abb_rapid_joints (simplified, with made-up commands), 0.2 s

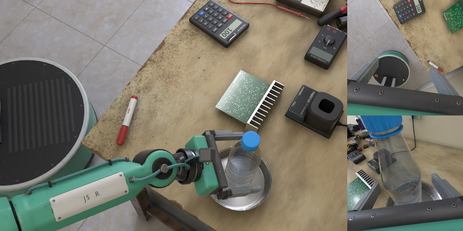R joints 43 75 -63 92 16 -16 67, 696 -550 116, 91 2 -42, 2 -100 0, 110. L joints 103 0 -86 71 100 -98 71, 600 -110 341, 0 0 -100, 0 -100 0, 110. Torso joints 599. Camera 520 -802 927, 6 43 -90, 98 -20 -4
T_ROB_R: MoveAbsJ [43.1,74.7,-62.8,91.9,15.7,-15.8,67.4], v10, fine, tool0;
T_ROB_R: g_MoveTo 109.5;
T_ROB_L: MoveAbsJ [102.5,0.4,-85.8,70.6,100.4,-98.0,71.5], v10, fine, tool0;
T_ROB_L: g_MoveTo 110.0;
Set_torso [598.9];

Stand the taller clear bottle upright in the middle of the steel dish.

T_ROB_R: MoveAbsJ [37.4,78.4,-58.5,96.7,11.2,-16.5,72.7], v150, fine, tool0;
T_ROB_L: MoveAbsJ [102.5,0.4,-85.8,70.7,100.4,-98.0,71.5], v10, fine, tool0;
